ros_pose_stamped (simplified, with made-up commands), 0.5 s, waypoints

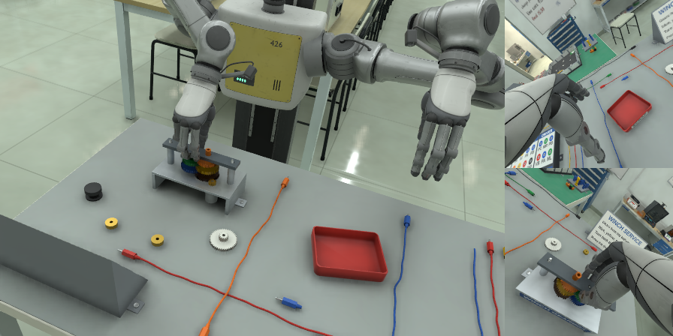R 587 -20 110, 0 0 -100, 100 -9 0, 23, tips 15 30 134, 25 70 136, 6 70 135, -11 44 69. L 601 413 245, 0 0 -100, -100 0 0, 104, tips 9 10 133, 25 -112 135, 6 -113 135, -11 -113 131. Camera 1286 244 648, -78 -15 -61, -27 96 11
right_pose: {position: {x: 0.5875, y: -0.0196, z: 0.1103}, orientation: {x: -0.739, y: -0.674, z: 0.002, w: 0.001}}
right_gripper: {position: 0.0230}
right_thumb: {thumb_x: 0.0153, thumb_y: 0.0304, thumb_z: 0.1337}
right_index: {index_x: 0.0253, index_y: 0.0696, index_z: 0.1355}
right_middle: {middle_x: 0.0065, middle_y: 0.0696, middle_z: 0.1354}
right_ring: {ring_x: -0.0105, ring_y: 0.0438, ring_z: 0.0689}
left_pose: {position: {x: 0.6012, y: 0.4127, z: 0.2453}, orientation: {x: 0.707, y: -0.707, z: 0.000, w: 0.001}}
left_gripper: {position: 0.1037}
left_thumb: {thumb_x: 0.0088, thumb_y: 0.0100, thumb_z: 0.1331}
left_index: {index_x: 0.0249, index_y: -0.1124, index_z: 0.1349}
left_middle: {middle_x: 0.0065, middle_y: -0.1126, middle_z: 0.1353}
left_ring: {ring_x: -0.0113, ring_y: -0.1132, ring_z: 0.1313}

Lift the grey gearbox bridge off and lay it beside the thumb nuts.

right_pose: {position: {x: 0.5873, y: -0.0193, z: 0.1171}, orientation: {x: -0.739, y: -0.674, z: 0.002, w: 0.001}}
right_gripper: {position: 0.0080}
right_thumb: {thumb_x: 0.0172, thumb_y: 0.0515, thumb_z: 0.1268}
right_index: {index_x: 0.0237, index_y: 0.0575, index_z: 0.1316}
right_middle: {middle_x: 0.0062, middle_y: 0.0582, middle_z: 0.1303}
right_ring: {ring_x: -0.0105, ring_y: 0.0443, ring_z: 0.0632}
left_pose: {position: {x: 0.6009, y: 0.4126, z: 0.2455}, orientation: {x: 0.707, y: -0.707, z: 0.000, w: 0.002}}
